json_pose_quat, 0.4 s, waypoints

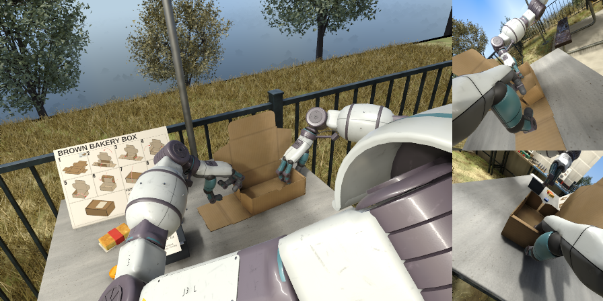R 745 -131 22, 0 2 -100, -3 100 2, 8, tips 23 69 148, 30 96 154, 6 99 154. L 685 192 103, 1 -19 -98, -5 98 -19, 23, tips 24 -28 133, 25 -89 135, 8 -54 93. Base. Camera -52 454 722, 82 -30 -49, -40 -91 -10
{"right": {"position": [0.745, -0.131, 0.022], "rotation": [0.001, 0.014, -1.000, -0.011], "gripper": 0.008, "thumb": [0.023, 0.069, 0.148], "index": [0.030, 0.096, 0.154], "middle": [0.006, 0.099, 0.154]}, "left": {"position": [0.685, 0.192, 0.103], "rotation": [0.001, -0.023, 0.995, -0.093], "gripper": 0.023, "thumb": [0.024, -0.028, 0.133], "index": [0.025, -0.089, 0.135], "middle": [0.008, -0.054, 0.093]}, "base": [0.000, 0.000, 0.000]}

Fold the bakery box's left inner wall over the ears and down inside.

{"right": {"position": [0.745, -0.133, 0.014], "rotation": [0.001, 0.015, -1.000, -0.002], "gripper": 0.005, "thumb": [0.023, 0.070, 0.148], "index": [0.030, 0.092, 0.154]}, "left": {"position": [0.708, 0.266, 0.080], "rotation": [-0.002, -0.025, 0.997, -0.071], "middle": [0.008, -0.054, 0.092]}}
